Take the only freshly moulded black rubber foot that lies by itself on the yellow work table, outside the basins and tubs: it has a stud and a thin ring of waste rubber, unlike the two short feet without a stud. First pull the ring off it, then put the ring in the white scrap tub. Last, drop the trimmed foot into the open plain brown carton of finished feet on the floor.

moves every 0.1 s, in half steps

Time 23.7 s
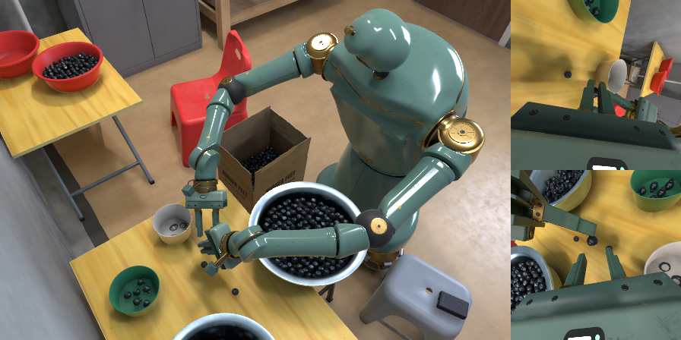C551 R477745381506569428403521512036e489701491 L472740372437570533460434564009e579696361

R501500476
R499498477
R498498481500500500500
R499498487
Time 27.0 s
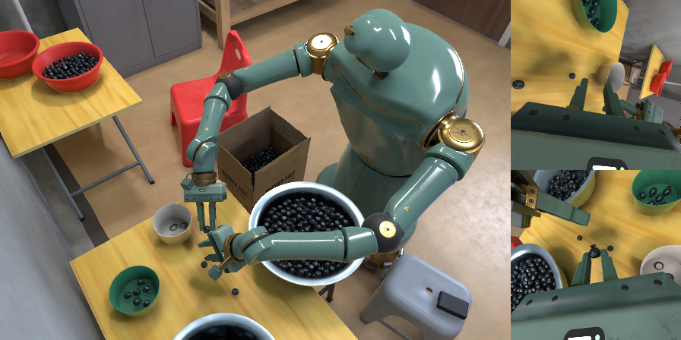C551 R477737386508573432402519509019e488696493 L475733365437572530458436565030e582693357

R522466613516484502500 L540474450483490494500
R529482627518482502500 L538492457483488492500
R532492632520482502500 L529498470487490493500
R532500632520482502500 L518498484491494496500
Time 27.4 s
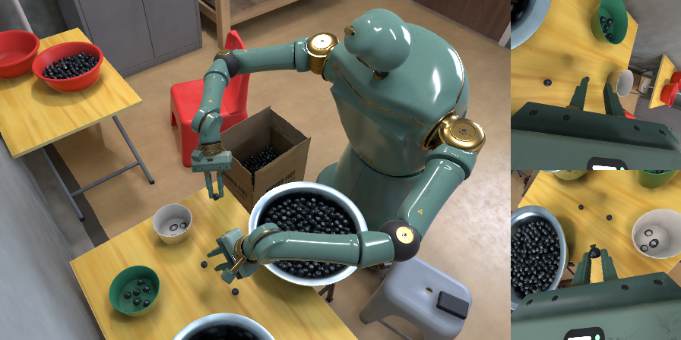C551 R483734412513581442401516500019e485689513 L482731357439577517450446568030e588689350

R534506633522482501500 L510498494
R534510633522482501500
R534508633520482502500
R534508633520482502500
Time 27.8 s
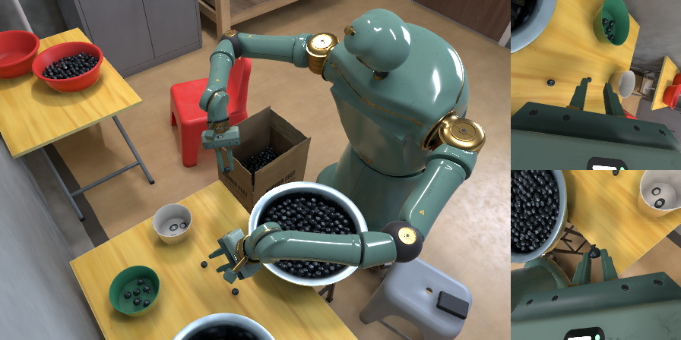C551 R489735439517588456402514490019e489684533 L483731356439577516450447568030e589689349

R534508633522482503500
R534510633522484503500
R532510632520484502500
R533514635520482500500
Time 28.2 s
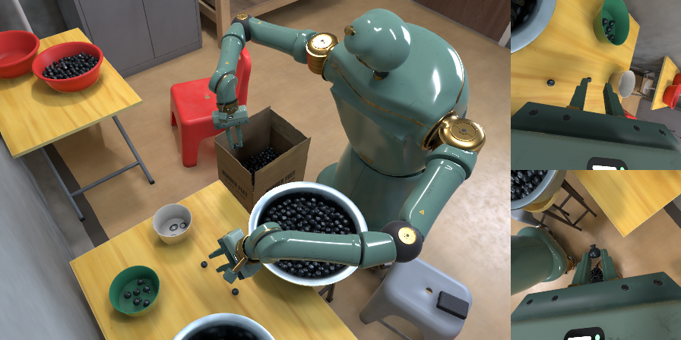C551 R495737467519593470403514481019e498679552 L483731356439577516450447568030e589689349

R532522632522482501500
R530532630522484503500
R531540628520484502500
R530550623520484502500e562482551
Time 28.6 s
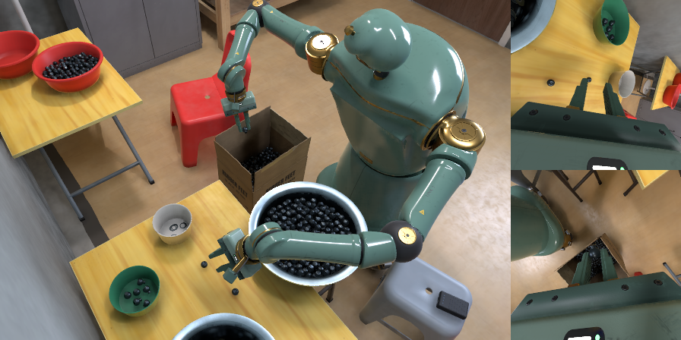C551 R502744493520597485405516471019e512674566 L483731356439577516450447568030e589689349

R527562619520484502500e558486542
R525572610518484502500
R525578606518486502500
R522584601518486504500
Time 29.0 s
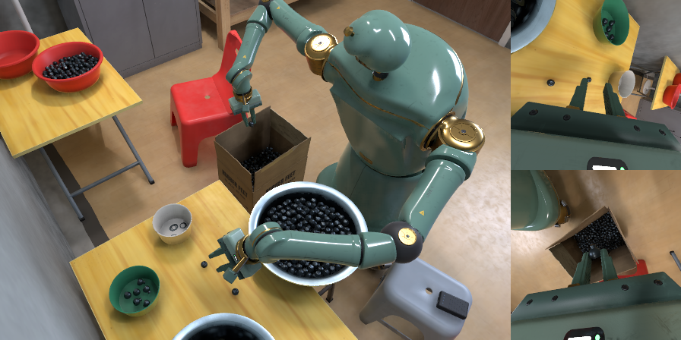C551 R507760516520598500409518464019e522670573 L483731356439577516450447568030e589689348

R522588595516488503500
R521588591514488503500
R518586586514488503500
R516576577512490503500
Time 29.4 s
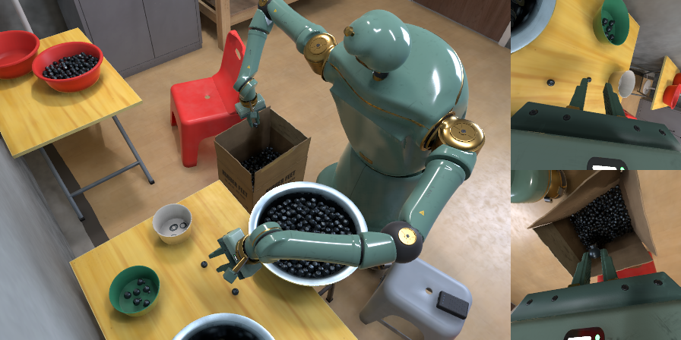C551 R511778535518598511412521458019e522670573 L483731356439577516450447568030e589689348

R515562563510492502500
R512546548507494504500
R507530532505494503500
R504516519
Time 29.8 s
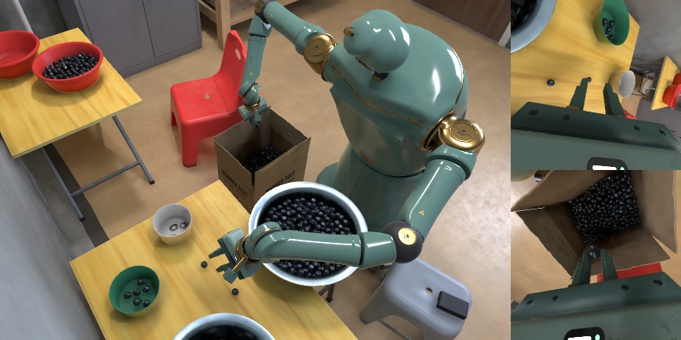C551 R513788544515598516414521454019e519673571 L483731356439577516450447568030e589689348

R502506509
hold
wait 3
R500500498
hold
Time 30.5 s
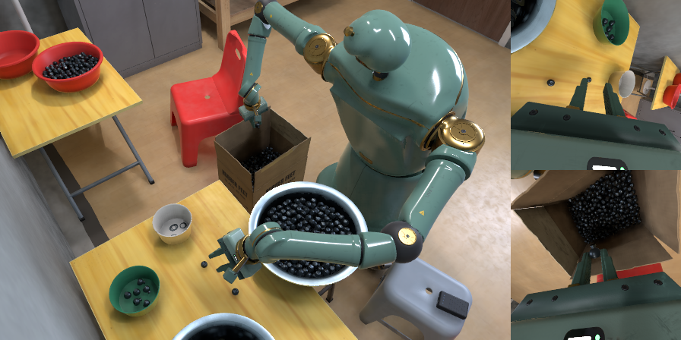C551 R513788544515597516414521454019e519673571 L483731356439577516450447568030e589689348

hold
hold
R500514502502500500500
R501534504
R503558505504498501500
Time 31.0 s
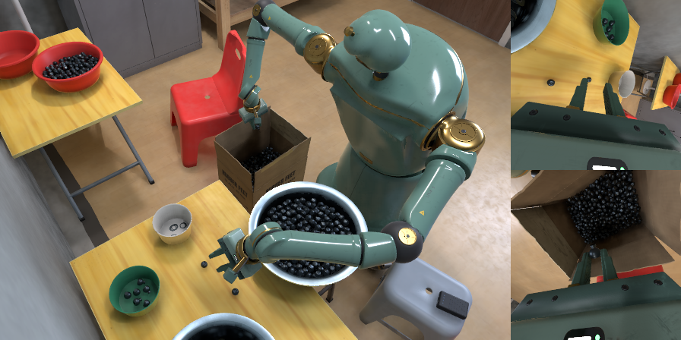C551 R513792544515597517414522455019e516675570 L483731356439577516450447568030e589689348

R503574507504496501500
R504588509504496501500
R504594511504496501500e453570442
R504596509506494501500
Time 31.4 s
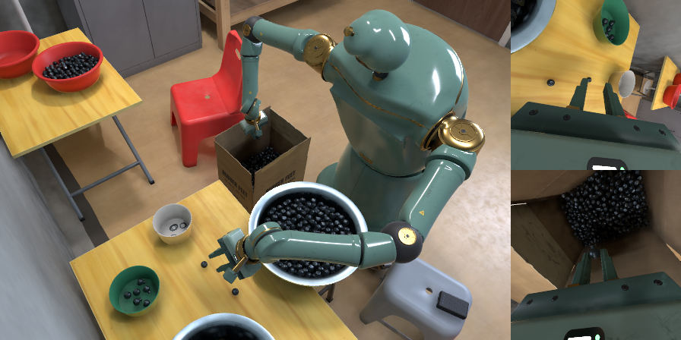C551 R514810547515597521415523453019e507688560 L483731356439577516450447568030e589689349

R500594508506494501500
R506594512506496501500
R504590509504496501500 L500498500
R505578507504496501500
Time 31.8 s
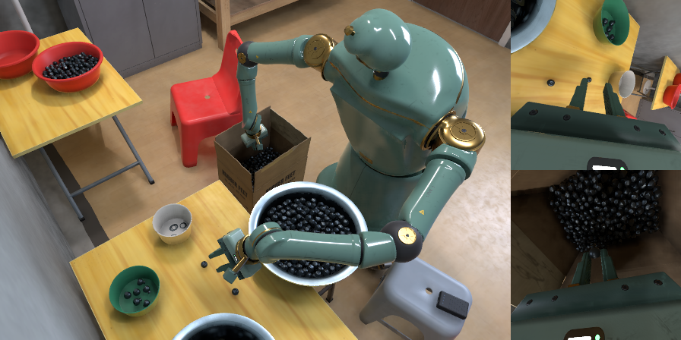C551 R514830549514596525416525451019e503706547 L483731356439577516450447568030e589689349

R503562507
R501542504502498502500
R502526502502498502500
R500512502
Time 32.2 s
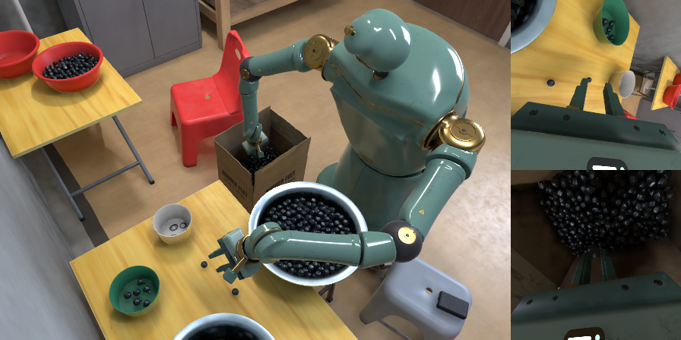C551 R515840550512595527417525450019e506715542 L483731356439577516450447568030e589689349

hold
R500500500
hold
R500498500500500500521
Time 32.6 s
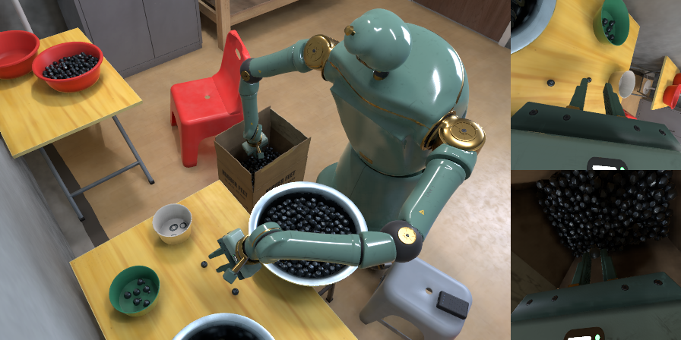C551 R514841550512595527417525450024e506716541 L483731356439577516450447568030e589689349

hold
hold
R502500500
R502498500
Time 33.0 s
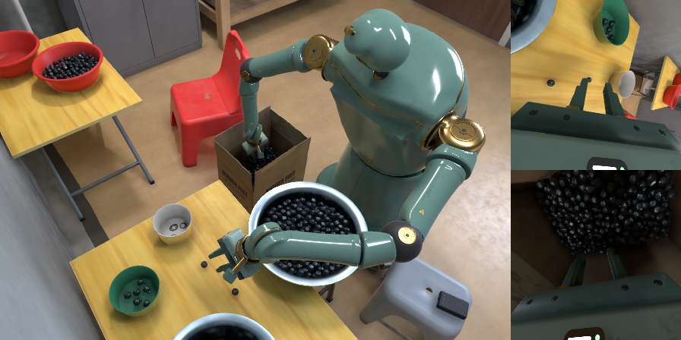C551 R515841550512595527417525450040e506716541 L483731356439577516450447568030e589689349

R500484498
R498466498498502500500
R497442495496504499500
R497424493496504499500
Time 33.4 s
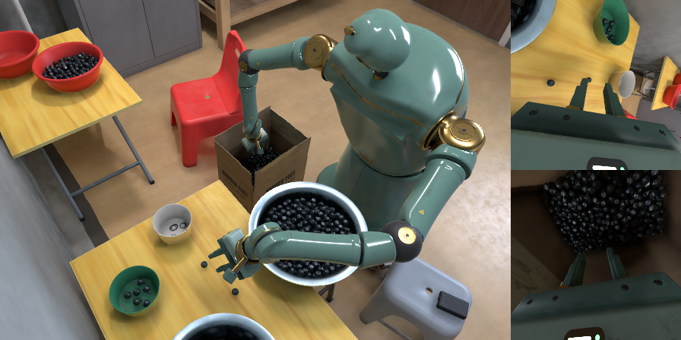C551 R514832549513596525416524451040e504710546 L483731356439577516450447568030e589689349

R498410491496504499500
R498404491494504499500
R496402491494504499500
R498402491494504499500
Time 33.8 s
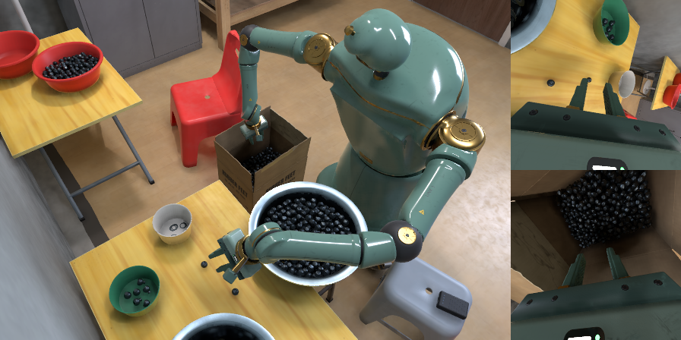C551 R513812547514597522415523452040e506692557 L483731356439577516450447568030e589689349

R498404491494504499500
R498408491494504499500
R500420492496504499500
R499434494497504497500
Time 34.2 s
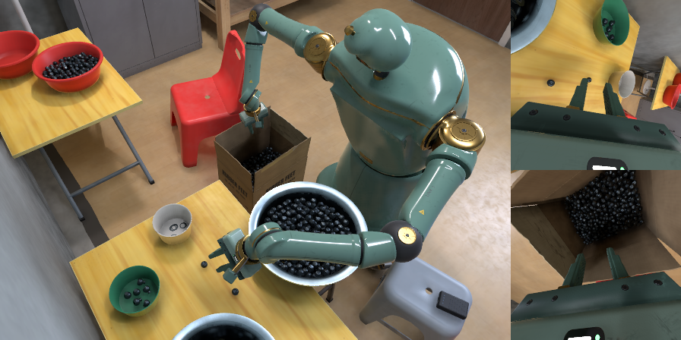C551 R513794545515597518414521454040e514678568 L483731356439577516450447568030e589689349

R499454496
R500470498
R502484500
R500494500
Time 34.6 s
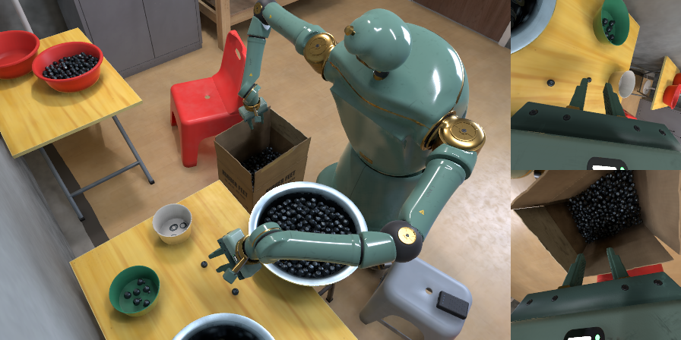C551 R513789544516597517414522454040e518673571 L483731356439577516450447568030e589689349

hold
hold
hold
hold
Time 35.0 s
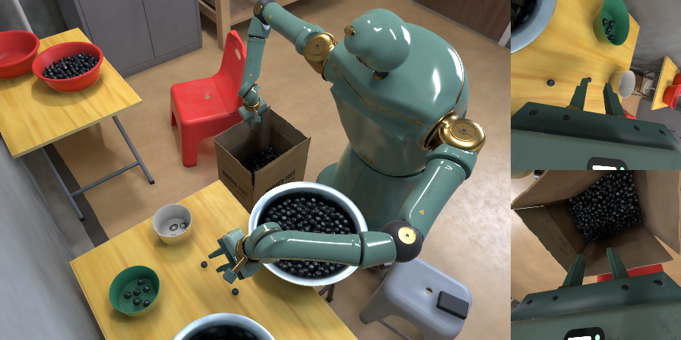C551 R513789544516597517414522454040e518673571 L483731356439577516450447568030e589689349

R502500502
hold
hold
hold
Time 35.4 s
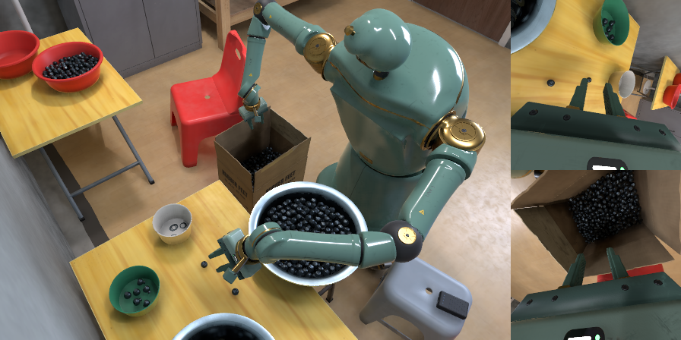C551 R513789544516597517414522454040e518673571 L483731356439577516450447568030e589689349

hold
hold
hold
hold
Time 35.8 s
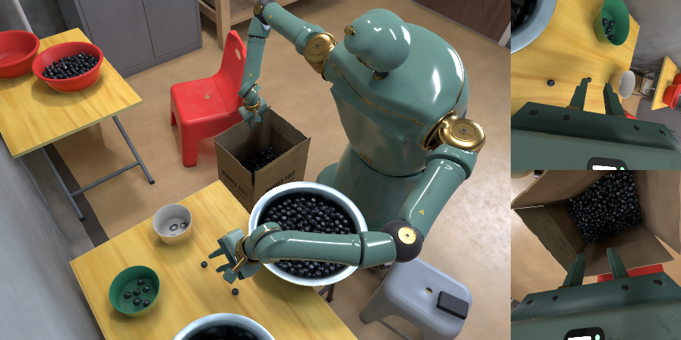C551 R513789544516597517414522454040e518673571 L483731356439577516450447568030e589689349

hold
hold
hold
hold
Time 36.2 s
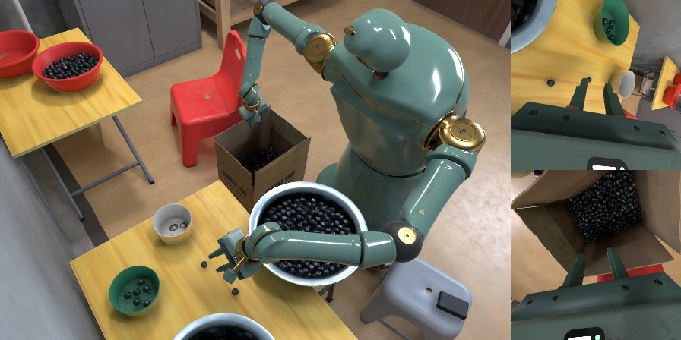C551 R513789544516597517414522454040e518673571 L483731356439577516450447568030e589689349

done
